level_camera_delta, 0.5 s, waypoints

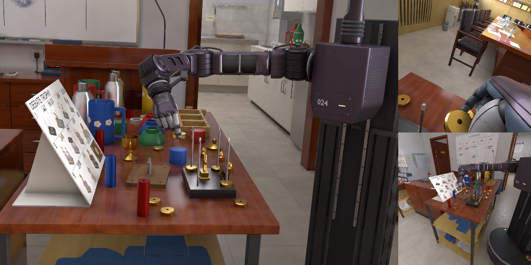R -39 309 1255, 36 93 3, 9 0 -100, 20, tips 13 16 104, 13 58 105, 5 37 53, -9 36 48, -18 35 43. Base. Camera 1245, 1 23 97, 100 -5 0

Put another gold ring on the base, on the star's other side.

R557484501500474499485t501513498i502489498m500500500r500500499l501500501 B500500500
